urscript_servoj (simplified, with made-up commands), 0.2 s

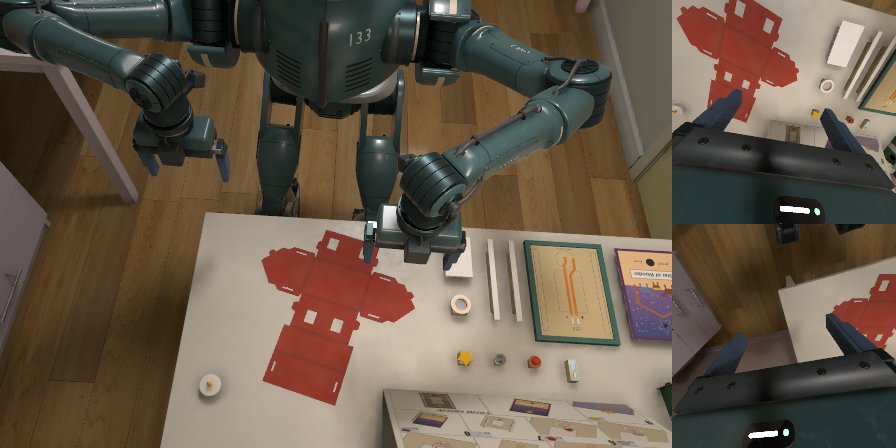R joints 126 52 -100 117 -62 97 -116, 365 -202 179, 0 0 -100, 0 100 0, 110. L joints 119 32 -102 83 114 -98 50, 497 164 191, 0 0 -100, 0 100 0, 110. Torso joints 248. Base. Camera 857 64 944, -48 -2 -88, -8 100 3
right: servoj([2.1918, 0.9129, -1.7377, 2.0349, -1.0871, 1.6961, -2.0209])
right: rq_move(0)
left: servoj([2.0799, 0.5607, -1.7738, 1.4440, 1.9860, -1.7018, 0.8664])
left: rq_move(0)
set_torso([0.248])
set_base([0.000, 0.000, 0.0000])

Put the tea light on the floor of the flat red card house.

right: servoj([2.1938, 0.9128, -1.7367, 2.0378, -1.0860, 1.6968, -2.0178])
left: servoj([2.0820, 0.5645, -1.7730, 1.4503, 1.9857, -1.7005, 0.8691])
set_base([0.027, 0.004, -0.0329])
